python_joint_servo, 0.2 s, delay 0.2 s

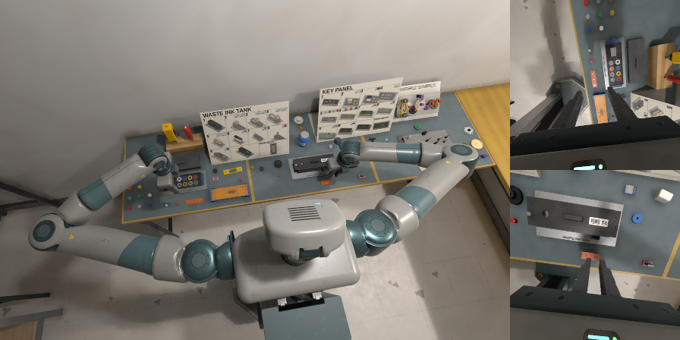R joints 78 68 -107 132 -113 72 -112, 404 -343 92, 0 0 -100, 0 -100 0, 20. L joints 91 75 -89 135 -89 91 -30, 413 369 263, 0 0 -100, 100 0 0, 60. Torso joints 850. Base. Camera 12 99 1265, 38 -5 -92, -16 -99 -1
right.servo_j([1.363, 1.183, -1.875, 2.296, -1.980, 1.260, -1.947])
right.gripper.move(0.020)
left.servo_j([1.585, 1.309, -1.561, 2.355, -1.556, 1.580, -0.525])
left.gripper.move(0.060)
torso.move(0.850)
base.move(0.000, 0.000, 0.000)

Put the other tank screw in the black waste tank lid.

right.servo_j([1.363, 1.191, -1.876, 2.298, -1.980, 1.263, -1.952])
